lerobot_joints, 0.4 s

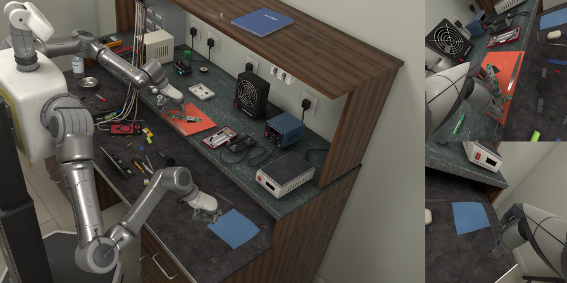R joints -20 43 2 132 9 -88 64, 388 -520 134, 0 0 -100, 69 -72 0, 8, tips 17 33 122, 19 68 124, 7 47 80, -11 44 71. L joints 64 39 -76 105 49 -56 41, 636 8 176, -5 5 -100, -70 71 7, 12, tips 16 -31 122, 18 -70 122, 7 -47 80, -11 -44 71. Torso joints 771. Base. Camera -344 -1241 1341, 55 55 -63, 75 -65 9
{"right_j1.pos": -19.9, "right_j2.pos": 42.5, "right_j3.pos": 2.0, "right_j4.pos": 132.2, "right_j5.pos": 9.1, "right_j6.pos": -87.5, "right_j7.pos": 63.7, "right_grip.pos": 8, "right_thumb_x.pos": 16.8, "right_thumb_y.pos": 33.3, "right_thumb_z.pos": 122.4, "right_index_x.pos": 18.6, "right_index_y.pos": 68.0, "right_index_z.pos": 123.9, "right_middle_x.pos": 7.2, "right_middle_y.pos": 47.0, "right_middle_z.pos": 80.1, "right_ring_x.pos": -10.7, "right_ring_y.pos": 43.8, "right_ring_z.pos": 71.4, "left_j1.pos": 63.8, "left_j2.pos": 39.1, "left_j3.pos": -75.8, "left_j4.pos": 105.1, "left_j5.pos": 49.3, "left_j6.pos": -55.9, "left_j7.pos": 41.0, "left_grip.pos": 11, "left_thumb_x.pos": 16.4, "left_thumb_y.pos": -30.6, "left_thumb_z.pos": 122.4, "left_index_x.pos": 18.0, "left_index_y.pos": -69.7, "left_index_z.pos": 122.5, "left_middle_x.pos": 7.1, "left_middle_y.pos": -46.9, "left_middle_z.pos": 79.9, "left_ring_x.pos": -10.7, "left_ring_y.pos": -43.5, "left_ring_z.pos": 71.4, "t1.pos": 771.3, "forward.pos": 0.0, "left.pos": 0.0, "turn_left.pos": 0.0}

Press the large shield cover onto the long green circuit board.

{"right_j1.pos": -19.8, "right_j2.pos": 42.5, "right_j3.pos": 1.9, "right_j4.pos": 132.1, "right_j5.pos": 9.2, "right_j6.pos": -87.7, "right_j7.pos": 63.7, "right_grip.pos": 8, "right_thumb_x.pos": 16.5, "right_thumb_y.pos": 32.7, "right_thumb_z.pos": 122.4, "right_index_x.pos": 18.6, "right_index_y.pos": 67.8, "right_index_z.pos": 123.9, "right_middle_x.pos": 7.1, "right_middle_y.pos": 47.0, "right_middle_z.pos": 80.3, "right_ring_x.pos": -10.7, "right_ring_y.pos": 43.8, "right_ring_z.pos": 71.5, "left_j1.pos": 62.9, "left_j2.pos": 38.6, "left_j3.pos": -76.2, "left_j4.pos": 104.2, "left_j5.pos": 48.6, "left_j6.pos": -55.2, "left_j7.pos": 40.8, "left_grip.pos": 12, "left_thumb_x.pos": 16.7, "left_thumb_y.pos": -30.5, "left_thumb_z.pos": 122.4, "left_index_x.pos": 17.2, "left_index_y.pos": -71.3, "left_index_z.pos": 124.7, "left_middle_x.pos": 7.1, "left_middle_y.pos": -47.0, "left_middle_z.pos": 80.0, "left_ring_x.pos": -10.7, "left_ring_y.pos": -43.6, "left_ring_z.pos": 71.5, "t1.pos": 770.9, "forward.pos": 0.0, "left.pos": 0.0, "turn_left.pos": 0.0}
